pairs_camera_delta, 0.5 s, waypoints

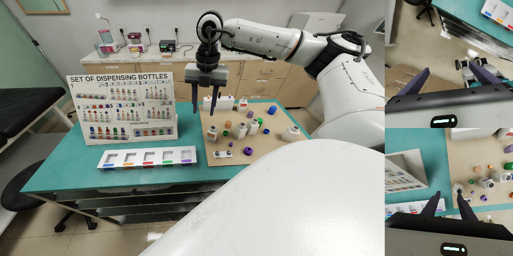R 43 -68 502, 0 70 72, 98 15 -14, 54. L -403 202 134, 0 69 72, 81 -43 40, 128. Base. Head -36 46. Camera 486, 0 -69 -72

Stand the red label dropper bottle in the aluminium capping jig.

R: position x=+95 y=-43 z=+72 rotation rx=+0.3 ry=+23.6 rz=+24.0 | L: position x=+0 y=+0 z=+0 rotation rx=-0.2 ry=-0.1 rz=+0.0 | base forward=+0 left=+0 turn_left=+0.0
